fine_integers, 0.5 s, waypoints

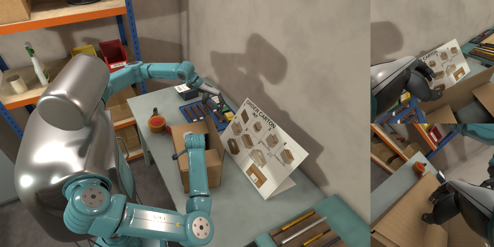R 423 63 990, 17 9 -98, 7 99 10, 40, tips 15 20 125, 21 75 125, 4 75 126. L 565 166 1097, 0 -43 -90, -100 8 -4, 38, tips 15 -20 124, 21 -73 125, 4 -73 125. Base. Camera 222 -570 1795, 19 69 -70, 96 -29 -2
42303,6280,98980,1152,29736,1415,3954,1501,2011,12450,2103,7475,12545,385,7456,12558,56476,16598,109677,18855,-20688,4708,3802,1473,-2005,12409,2125,-7310,12531,435,-7304,12492,0,0,0

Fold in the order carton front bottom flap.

42043,6306,98407,1043,29767,1608,4133,2044,1831,12505,2106,7551,12550,382,7433,12572,56323,16598,105504,18912,-20615,4700,2878,1473,-2505,12409,2125,-6783,12532,435,-6889,12493,-7,-2,-1
